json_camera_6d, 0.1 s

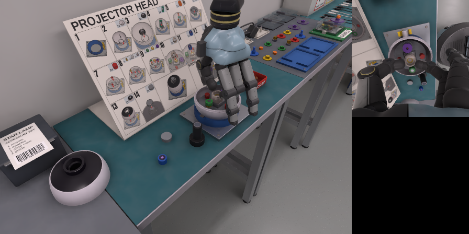R 109 -63 615, 4 75 66, 50 56 -66, 22, tips 0 -24 159, 30 96 176, 0 21 161, -30 96 176. Camera 439, -4 -75 -66
{"arm": {"position": [0.109, -0.063, 0.615], "rotation": [0.867, -0.359, 0.347, 0.497, 0.561, -0.662], "gripper": 0.022, "thumb": [0.000, -0.024, 0.159], "index": [0.030, 0.096, 0.176], "middle": [0.000, 0.021, 0.161], "ring": [-0.030, 0.096, 0.176]}}

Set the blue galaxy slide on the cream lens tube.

{"arm": {"position": [0.097, -0.063, 0.600], "rotation": [0.867, -0.359, 0.347, 0.497, 0.561, -0.661], "gripper": 0.024, "thumb": [0.000, -0.024, 0.158], "index": [0.030, 0.116, 0.164], "middle": [0.000, 0.023, 0.161], "ring": [-0.030, 0.113, 0.166]}}
